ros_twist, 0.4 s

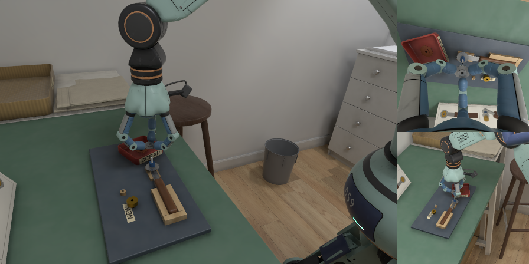R 545 -4 83, 0 1 -100, -11 99 1, 24, tips 0 -21 131, 17 9 131, -17 10 132. Base. Camera 426 492 396, 3 -88 -48, -100 -5 4

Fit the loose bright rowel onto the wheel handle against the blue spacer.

twist: {linear: {x: -0.006, y: -0.002, z: -0.038}, angular: {x: 0.00, y: 0.00, z: 0.00}}
gripper: {position: 0.009}
thumb: {thumb_x: 0.000, thumb_y: 0.000, thumb_z: 0.000}
index: {index_x: 0.000, index_y: 0.000, index_z: 0.000}
middle: {middle_x: 0.000, middle_y: 0.000, middle_z: 0.000}
cmd_vel: {linear: {x: 0.000, y: 0.000}, angular: {z: 0.000}}
